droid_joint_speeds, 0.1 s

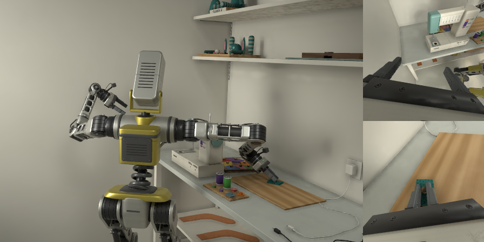R joints 69 98 -98 108 -139 94 131, 227 -641 33, -27 -74 -62, -94 34 0, 14. L joints 62 44 -12 90 -80 100 -46, 489 238 317, 28 -77 -57, -96 -18 -23, 110. Torso joints 321. Base. Camera -1688 -405 646, 98 13 -17, 14 -99 3

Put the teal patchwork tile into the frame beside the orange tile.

[0.02, 0.03, 0.05, 0.03, 0.01, 0.04, -0.05, 1.00, 0.00, 0.00, 0.00, 0.00, 0.00, 0.00, 0.00, 0.00, 0.000, 0.000, 0.000, 0.00]
